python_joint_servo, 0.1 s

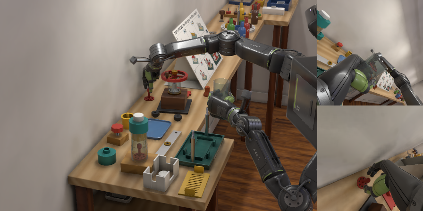R joints 100 59 -109 60 -117 82 -90, 537 -604 54, 0 1 -100, 9 -100 -1, 34, tips 15 22 124, 23 71 126, 6 71 125, -10 40 66, -21 39 60. L joints 48 25 -58 124 43 -25 106, 356 -138 219, -35 -94 4, -94 34 -5, 10, tips 14 -25 122, 17 -55 122, 5 -45 120, -12 -49 120, -29 -62 109. Torso joints 397. Base. Camera 877 1505 978, -16 -89 -43, -98 18 -1
right.servo_j([1.752, 1.029, -1.907, 1.055, -2.047, 1.424, -1.574])
right.gripper.move(0.034)
right.move_thumb(0.015, 0.022, 0.124)
right.move_index(0.023, 0.071, 0.126)
right.move_middle(0.006, 0.071, 0.125)
right.move_ring(-0.010, 0.040, 0.066)
right.move_little(-0.021, 0.039, 0.060)
left.servo_j([0.836, 0.443, -1.018, 2.168, 0.747, -0.431, 1.848])
left.gripper.move(0.010)
left.move_thumb(0.014, -0.025, 0.122)
left.move_index(0.017, -0.055, 0.122)
left.move_middle(0.005, -0.045, 0.120)
left.move_ring(-0.012, -0.049, 0.120)
left.move_little(-0.029, -0.062, 0.109)
torso.move(0.397)
base.move(0.000, 0.000, 0.000)

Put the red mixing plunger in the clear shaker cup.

right.gripper.move(0.027)
right.move_thumb(0.015, 0.027, 0.124)
right.move_index(0.023, 0.065, 0.126)
right.move_middle(0.006, 0.066, 0.125)
left.servo_j([0.837, 0.443, -1.018, 2.168, 0.748, -0.432, 1.848])
left.gripper.move(0.000)
left.move_thumb(0.014, -0.060, 0.110)
left.move_index(0.019, -0.037, 0.116)
left.move_middle(0.004, -0.044, 0.119)
left.move_ring(-0.012, -0.047, 0.119)
left.move_little(-0.028, -0.059, 0.109)
